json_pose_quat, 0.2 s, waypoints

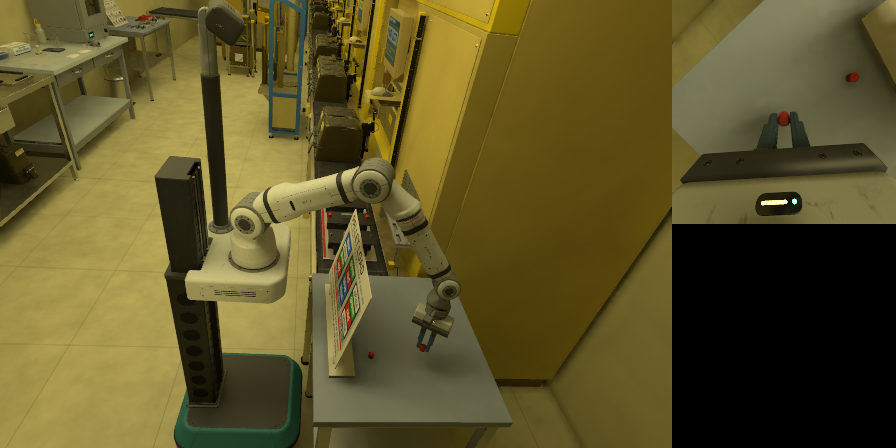R 606 -234 100, -10 -18 -98, -86 51 -1, 17. Base. Camera 209 -997 1048, 9 82 -56, 99 -3 10
{"arm": {"position": [0.606, -0.234, 0.100], "rotation": [0.090, 0.492, -0.864, 0.054], "gripper": 0.017}, "base": [0.000, 0.000, 0.000]}

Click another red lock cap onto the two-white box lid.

{"arm": {"position": [0.598, -0.178, 0.103], "rotation": [0.094, 0.488, -0.867, 0.048], "gripper": 0.008}}
